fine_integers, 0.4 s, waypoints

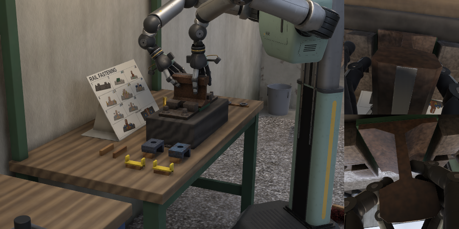R 516 -138 214, -51 39 -76, -67 -74 7, 28, tips 0 -20 142, 23 18 144, 0 25 146, -23 39 147. L 446 -80 211, -6 -2 -100, 68 73 -6, 83, tips 0 49 151, 23 -69 148, 0 -51 152, -23 -75 146. Base. Camera 1289 1908 752, -32 -90 -30, -94 34 0
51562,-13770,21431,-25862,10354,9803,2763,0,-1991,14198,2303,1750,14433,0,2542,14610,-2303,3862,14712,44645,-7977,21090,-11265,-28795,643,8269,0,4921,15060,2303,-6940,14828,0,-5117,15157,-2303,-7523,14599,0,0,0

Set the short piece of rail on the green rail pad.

51811,-13688,22054,-25743,10574,9644,1344,0,-117,13382,2303,1115,14183,0,1150,14238,-2303,1214,14185,44648,-7802,20979,-11241,-28702,655,12610,0,7705,14427,2303,-10230,12946,0,-7417,14657,-2303,-10268,12861,-4,13,9
